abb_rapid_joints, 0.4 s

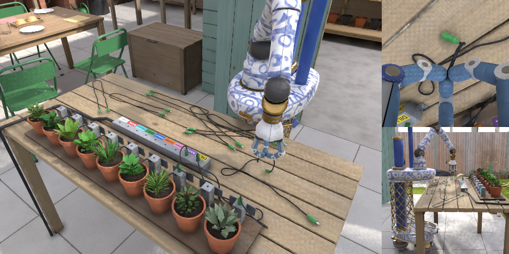R joints -36 31 -7 116 6 33 1, 416 213 89, 1 1 -100, 91 41 1, 3, tips 0 -7 135, 11 7 131, -7 5 135. Torso joints 560. Base. Camera 1145 458 736, -64 -49 -58, -60 80 -1
MoveAbsJ [-36.3,31.1,-6.6,115.6,6.4,33.1,1.4], vmax, fine, tool0;
g_MoveTo 3.3;
Set_thumb [0.0,-7.2,134.8];
Set_index [10.7,6.7,130.6];
Set_middle [-7.4,5.3,134.9];
Set_torso [559.9];
Set_base [0.0,0.0,0.0];

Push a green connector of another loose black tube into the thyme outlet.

MoveAbsJ [-35.4,34.4,-6.0,114.9,6.8,30.5,0.7], vmax, fine, tool0;
g_MoveTo 0.0;
Set_thumb [0.0,-2.1,130.6];
Set_index [10.8,6.8,130.6];
Set_middle [-0.3,0.2,129.8];
